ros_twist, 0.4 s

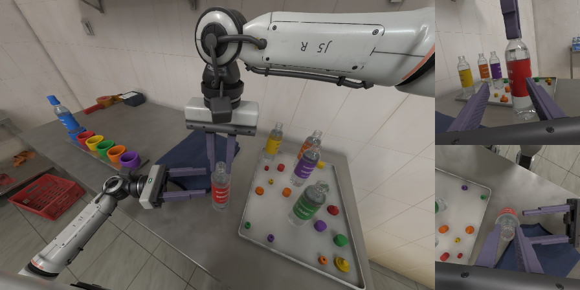R 391 70 231, 0 -1 -100, -5 100 -1, 26. L 403 130 132, 29 -96 5, -96 -29 0, 70. Base. Head 14 40. Camera 154 22 506, 74 18 -65, 24 -97 0

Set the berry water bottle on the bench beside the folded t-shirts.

right_twist: {linear: {x: -0.003, y: 0.026, z: -0.079}, angular: {x: 0.01, y: 0.01, z: 0.03}}
right_gripper: {position: 0.021}
left_twist: {linear: {x: -0.015, y: -0.130, z: -0.045}, angular: {x: 0.42, y: 0.12, z: -0.06}}
left_gripper: {position: 0.070}
cmd_vel: {linear: {x: 0.000, y: 0.000}, angular: {z: 0.000}}
head: {pan: 0.00, tilt: 0.00}
